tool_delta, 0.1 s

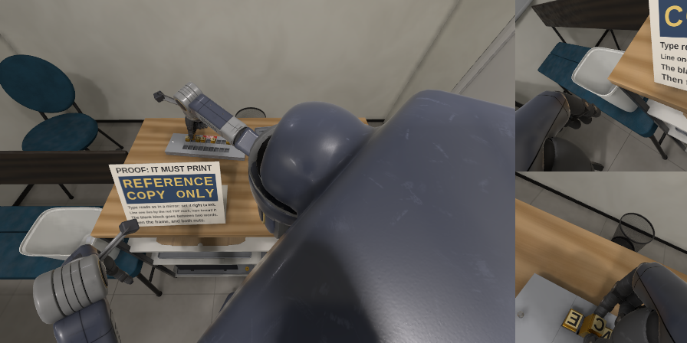R -257 587 608, -25 95 -18, 8 21 97, 8, tips 15 30 124, 16 64 126, 7 44 68, -10 41 61, -22 40 55. L -352 542 107, 0 100 0, 88 0 -47, 96, tips 15 12 123, 21 -106 124, 4 -106 125, -13 -107 122, -28 -104 102. Base. Head -62 54. Camera 639, 0 81 59, 100 0 0

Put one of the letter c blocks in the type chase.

R499501506500500500492t501505499i501494499m500500501r500500500l501500501 L500500500500500500500 B500500500 E501500
